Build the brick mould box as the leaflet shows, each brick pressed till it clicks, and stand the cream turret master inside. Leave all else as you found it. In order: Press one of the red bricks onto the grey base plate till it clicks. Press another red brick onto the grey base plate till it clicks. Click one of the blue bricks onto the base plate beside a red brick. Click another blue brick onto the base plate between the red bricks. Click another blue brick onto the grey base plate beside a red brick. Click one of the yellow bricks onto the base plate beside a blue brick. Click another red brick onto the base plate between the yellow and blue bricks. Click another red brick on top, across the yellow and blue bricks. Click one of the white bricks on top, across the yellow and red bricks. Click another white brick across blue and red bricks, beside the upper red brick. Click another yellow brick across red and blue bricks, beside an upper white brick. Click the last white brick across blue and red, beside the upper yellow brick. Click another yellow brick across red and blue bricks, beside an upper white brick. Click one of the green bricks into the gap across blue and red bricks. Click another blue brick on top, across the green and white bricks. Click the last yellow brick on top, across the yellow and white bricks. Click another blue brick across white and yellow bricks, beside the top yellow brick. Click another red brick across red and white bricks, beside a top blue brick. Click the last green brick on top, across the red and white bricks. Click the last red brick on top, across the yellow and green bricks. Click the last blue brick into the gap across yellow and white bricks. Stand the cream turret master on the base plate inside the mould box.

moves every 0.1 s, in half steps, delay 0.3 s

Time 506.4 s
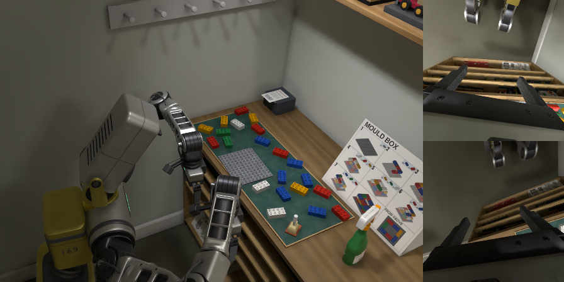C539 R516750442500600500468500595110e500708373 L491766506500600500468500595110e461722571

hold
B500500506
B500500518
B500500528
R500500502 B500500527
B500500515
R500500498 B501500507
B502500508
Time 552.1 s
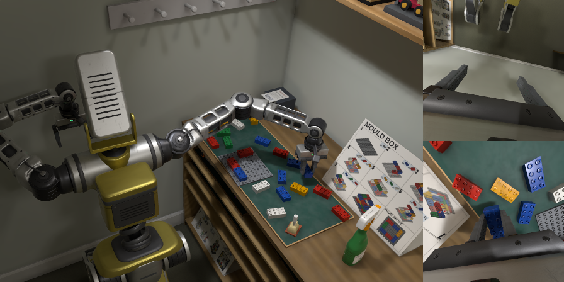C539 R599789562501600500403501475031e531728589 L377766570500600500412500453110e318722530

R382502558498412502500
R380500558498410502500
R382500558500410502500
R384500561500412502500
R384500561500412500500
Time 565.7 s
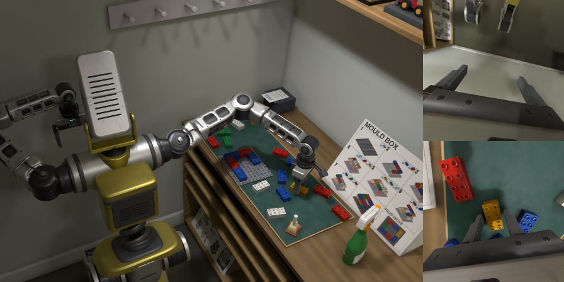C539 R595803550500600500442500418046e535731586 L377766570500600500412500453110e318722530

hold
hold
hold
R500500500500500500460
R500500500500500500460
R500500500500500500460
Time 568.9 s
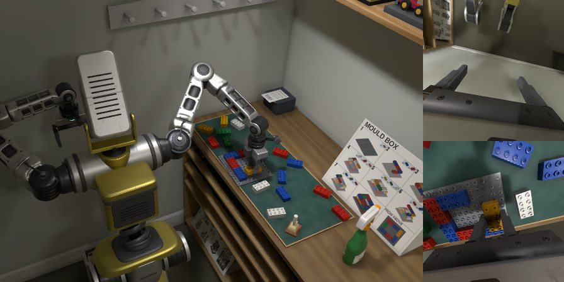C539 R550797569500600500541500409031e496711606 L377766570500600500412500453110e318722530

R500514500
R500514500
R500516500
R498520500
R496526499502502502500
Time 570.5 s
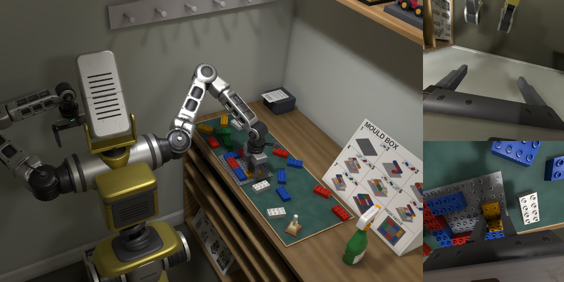C539 R550802569500600501541500409046e499712606 L377766570500600500412500453110e318722530

R500498500
R500492500
R500482500
R502466498500502500500
R509456498500504502500
R530462492500514500500
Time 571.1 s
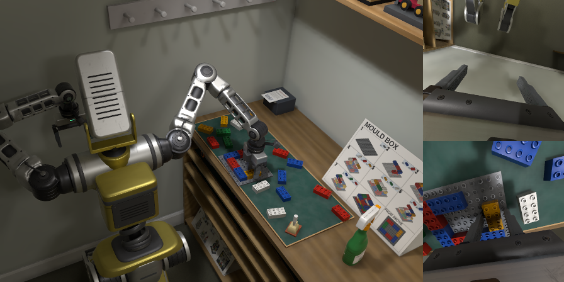C539 R550800569500600500541500409046e498711606 L377766570500600500412500453110e318722530

R556474483500526500500
R589486473500542500500
R615496466500554500500
R628500460500560500500
R635500457500562500500
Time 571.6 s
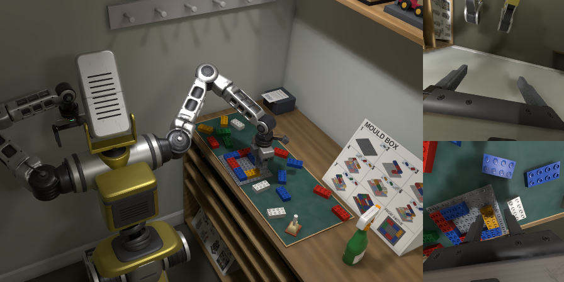C539 R562791565500600500522500403046e505713604 L377766570500600500412500453110e318722530

R637500458500562498500
R634502459500562498500
R622506463500556498500
R604514468500550498500
R576518478500536498500
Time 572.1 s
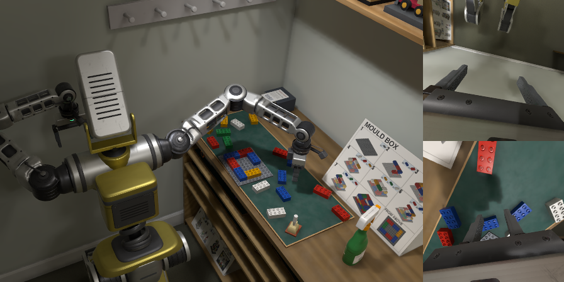C539 R597791554500600500467500406046e533729587 L377766570500600500412500453110e318722530

R547518487500522498500
R525510495502510498500
R511504498502504498500
hold
hold
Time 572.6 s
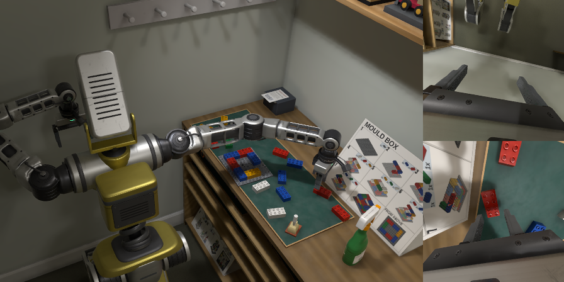C539 R614795549499600500441499419046e545744569 L377766570500600500412500453110e318722530

R500512502
R500528500
R500534500
R500530500
R502520500
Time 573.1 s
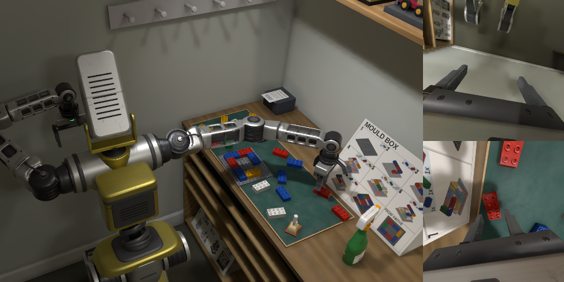C539 R615798549500600500441500419046e545744569 L377766570500600500412500453110e318722530

R500512500
R500506500
hold
R500500500
hold
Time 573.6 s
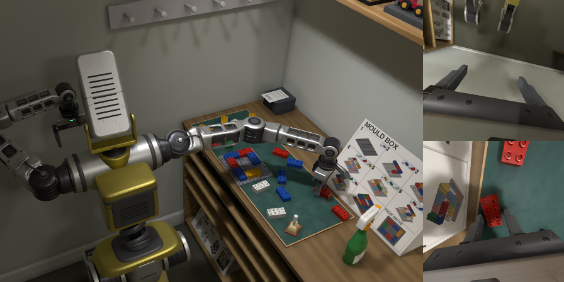C539 R615803549500600500441500419046e545745569 L377766570500600500412500453110e318722530

R500500500500500500460
R500500500500500500460
R500500500500500500460
R500500500500500500490
R500498500500500500490
R500492500500500500490
R500482500
R500466502
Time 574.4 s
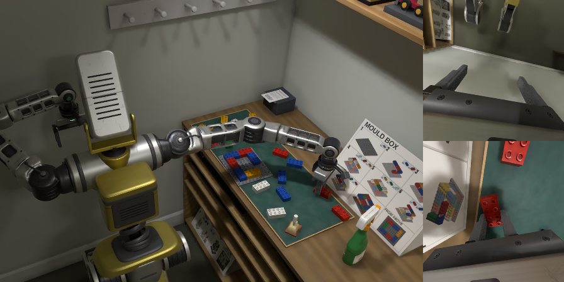C539 R615803549500600500441500419031e545745569 L377766570500600500412500453110e318722530

R495452503500502500500
R477450512500506500500
R456456524500512500500
R428470543500520500500
R402484554500526500500
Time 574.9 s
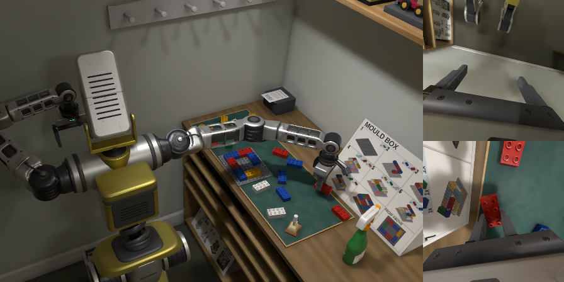C539 R614795549500600500440500420031e544742572 L377766570500600500412500453110e318722530

R384496562500528502500
R377502565497530504500
R375504567497532504500
R377504567500532502500e387470567
R388512561500530502500
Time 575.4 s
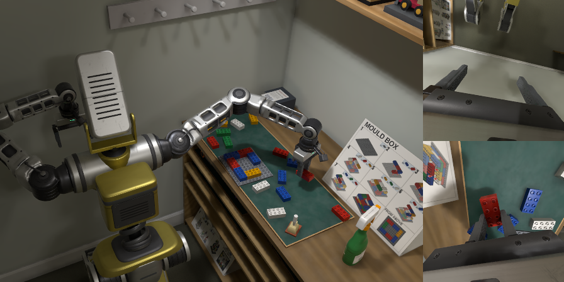C539 R591789562501600501425501434031e523721595 L377766570500600500412500453110e318722530

R404520552500526502500
R431522537500518500500
R459518522500512500500
R482510511
hold
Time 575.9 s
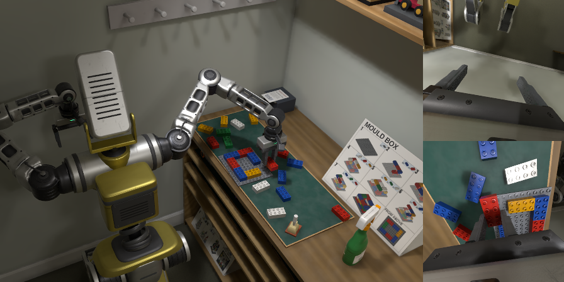C539 R562792578500600500410500456031e498717608 L377766570500600500412500453110e318722530

hold
R500500500
hold
R502506500
R502514498
R502518498
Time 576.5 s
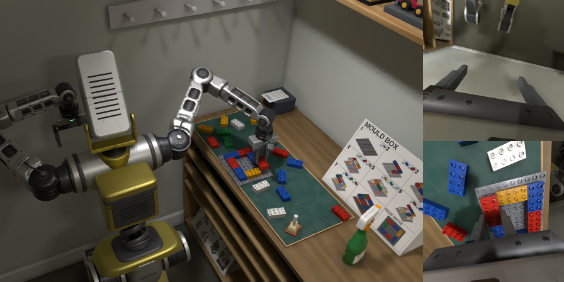C539 R558794580500600500409500459031e495717609 L377766570500600500412500453110e318722530

R500516500
R500516502
R500516502
R500516500
R500514500
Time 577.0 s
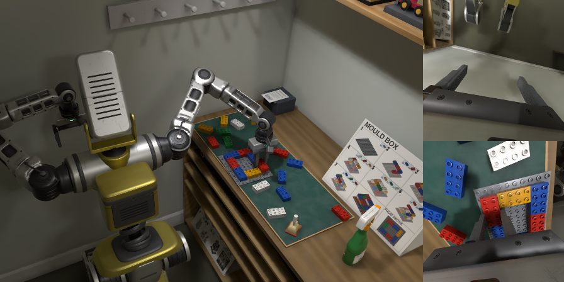C539 R558798580500600500409500459031e497718609 L377766570500600500412500453110e318722530

R498516500502500500500
R498520500
R496528501502500502500
R496528501501500504500
R498516500
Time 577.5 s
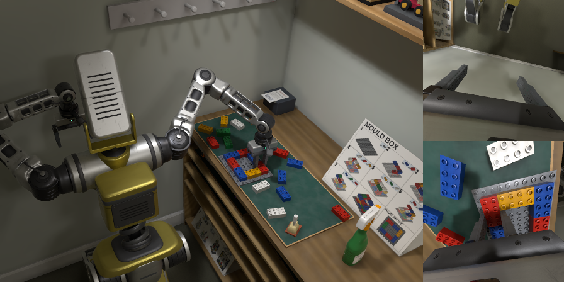C539 R558801580501600501409501459031e498719609 L377766569500600500412500453110e318722530

R500504500500500502500
R500502500498500500500
hold
hold
hold
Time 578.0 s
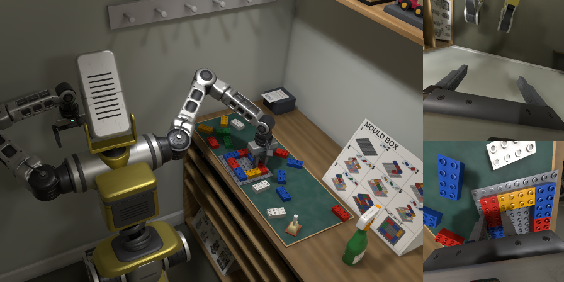C539 R558801580500600501409500459031e498719609 L377766570500600500412500453110e318722530

R500502500498500500515
hold
hold
hold
R500494500
R500488500
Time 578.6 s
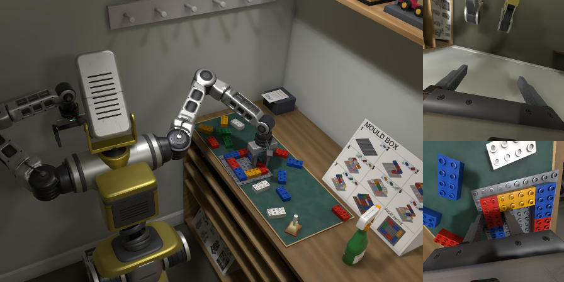C539 R558802580500600500409500459046e498719609 L377766570500600500412500453110e318722530

R500476500
R502462498
R514454489498500500500
R532458474494498499500
R554470454491498496500
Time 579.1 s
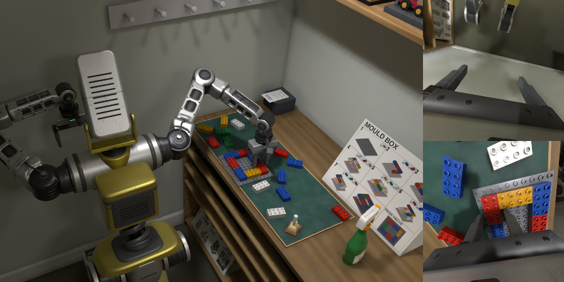C539 R558797580500600500409500459046e497718609 L377766570500600500412500453110e318722530

R576482436489496494500
R591492424485496493500
R598500418483496493500
R603500414484496491500
R603500412484494491500
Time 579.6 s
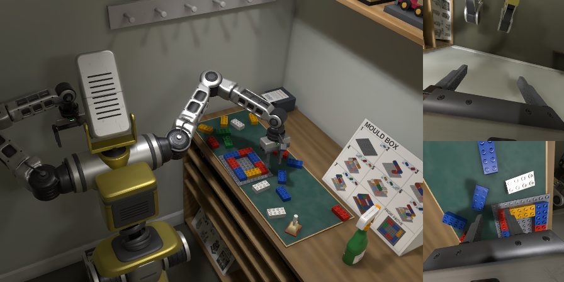C539 R574789567504600491410500457046e509720605 L377766570500600500412500453110e318722530

R603500414484494491500
R603500414484496491500
R603502414484496489500
R603502414484494489500
R598508419486494489500
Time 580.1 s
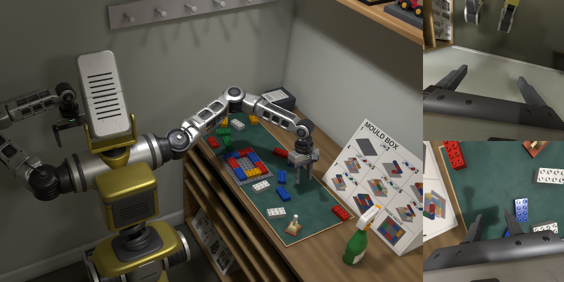C539 R601789544512596476412499453046e531731590 L377766570500600500412500453110e318722530

R587516430488496489500
R570520447489498492500
R546518464493498495500
R526512481497498495500
hold
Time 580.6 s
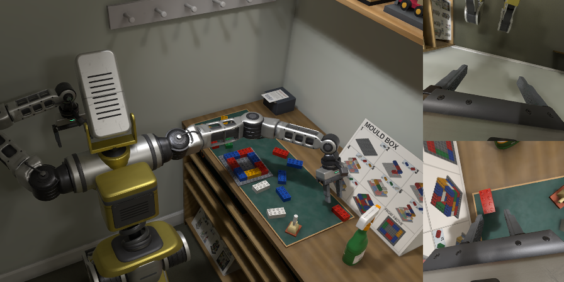C539 R625792524519592465414499450046e546744567 L378766570500600500412500453110e318722530

hold
hold
hold
R500516500
R502530500
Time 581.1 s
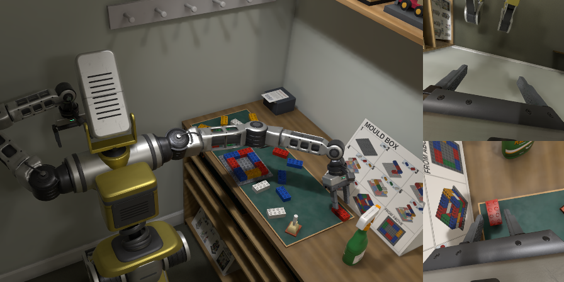C539 R628794521521591464414500449046e547746563 L377766570500600500412500453110e318722530

R500534500
R500530500
R500520500
R500512500
R500506500
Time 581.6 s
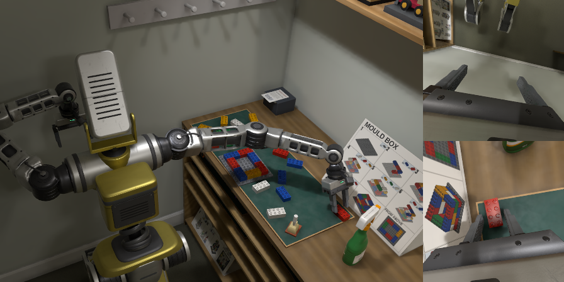C539 R628800521522591464414500449046e547747563 L377766570500600500412500453110e318722530

hold
hold
hold
R500500500500500500460
R500500500500500500460
R500500500500500500469
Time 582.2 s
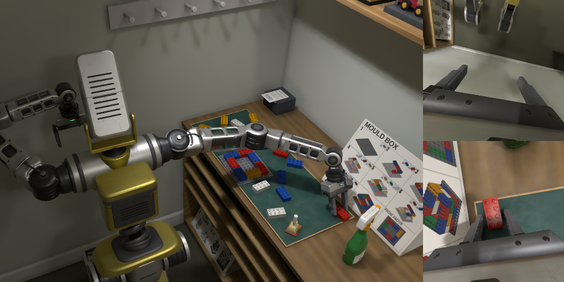C539 R628802521522591464414500449046e547748562 L377766570500600500412500453110e318722530

hold
R500496500
R500488500
R498474502
R495458503500502500500
R484444509500510500500
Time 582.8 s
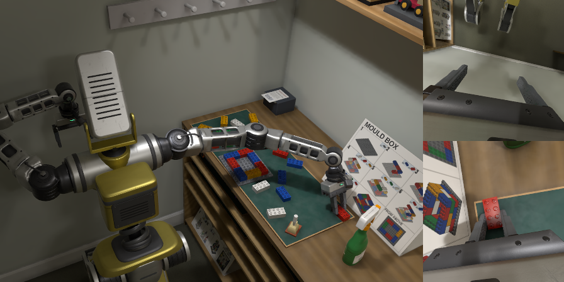C539 R628801521522591464414500449031e547747562 L377766570500600500412500453110e318722530

R464440519500522500500
R436446534500536500500
R409460547500552500500
R391478558500564502500
R379490564500570502500
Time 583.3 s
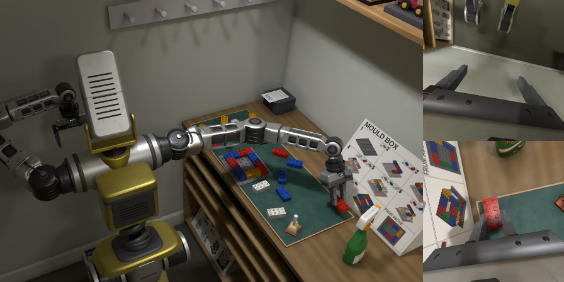C539 R623789524518591462409501459031e544742572 L377766570500600500412500453110e318722530

R377498565500572502500
R375500565500572502500
R375502565500572502500
R377502567500572502500
R377502567502572502500
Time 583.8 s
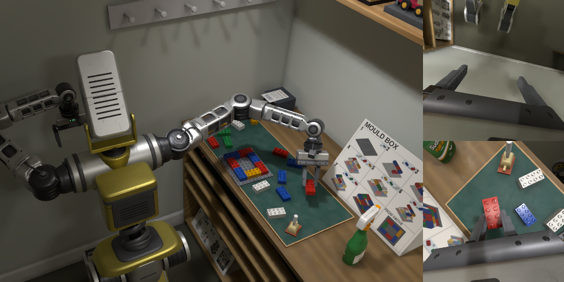C539 R593784540494591458401501517031e528731593 L377766570500600500412500453110e318722530

R377502565502572502500
R384506562500568502500
R395514557500562502500
R416518544500550502500
R445518530502534500500
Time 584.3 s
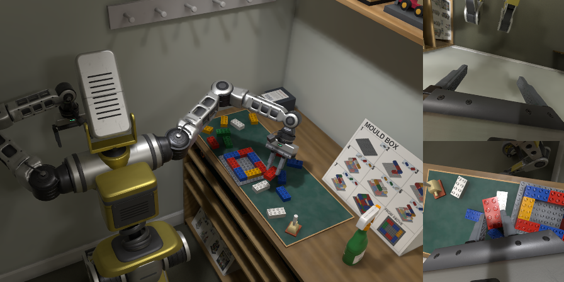C539 R560785557470591471432501573031e511727606 L377766570500600500412500453110e318722530

R470514517502518500500
hold
R498502502
hold
hold
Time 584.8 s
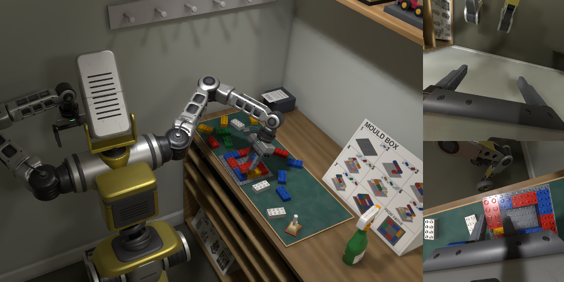C539 R544788566462591483459500591031e502727610 L377766570500600500412500453110e318722530

R500510500
R500520500
R500526498
R502524498
R500518500
R500514500
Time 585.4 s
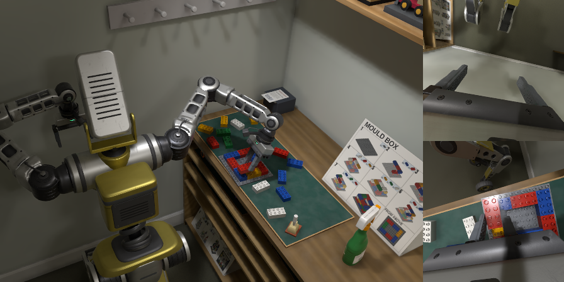C539 R544791566462591483459500591031e503728609 L377766570500600500412500453110e318722530

R500516500
R500520500500502498500
R500526500503500496500
R498524500503500496500
R500516500500500498500
